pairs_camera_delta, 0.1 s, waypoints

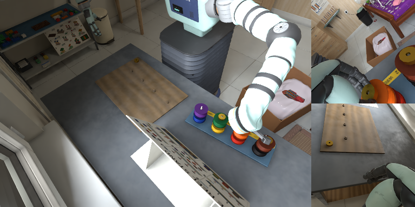R -320 -439 1111, 36 26 90, 5 96 -29, 81, tips 13 -10 103, 18 89 104, 3 90 105. L 328 88 724, 7 60 79, -57 68 -47, 20, tips 13 -23 104, 20 -57 105, 6 -54 105. Base. Camera 1500, -7 -60 -80

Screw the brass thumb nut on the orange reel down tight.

R: position x=+0 y=+0 z=+0 thumb thumb_x=+0 thumb_y=+0 thumb_z=+0 index index_x=+0 index_y=+0 index_z=+0 middle middle_x=+0 middle_y=+0 middle_z=+0 | L: position x=+1 y=-1 z=+0 rotation rx=+3.4 ry=+27.9 rz=+37.0 grip=-15 thumb thumb_x=+1 thumb_y=-11 thumb_z=-4 index index_x=-1 index_y=+6 index_z=-2 middle middle_x=+0 middle_y=+4 middle_z=-2 | base forward=+0 left=-1 turn_left=+0.0
